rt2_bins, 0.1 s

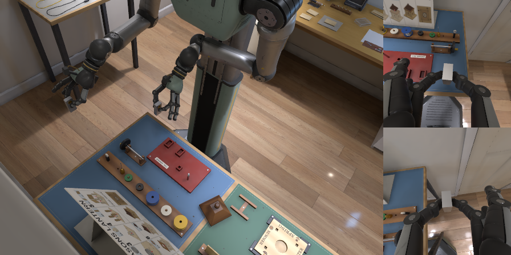R 532 -257 1003, 70 -5 -71, -8 -100 0, 9, tips 0 -15 144, 23 80 145, 0 12 146, -23 80 145. L 288 -26 962, 73 -1 -68, 0 -100 0, 9, tips 0 15 144, 23 -80 145, 0 -12 146, -23 -80 145. Base. Camera 845 508 1847, -51 -33 -79, -64 76 9

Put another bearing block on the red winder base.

0 128 127 128 128 128 128 255 128 128 128 128 128 128 128 128 128 128 128 128 128 127 128 129 128 128 255 128 128 128 128 128 128 128 128 128 128 128 128 128 137 128
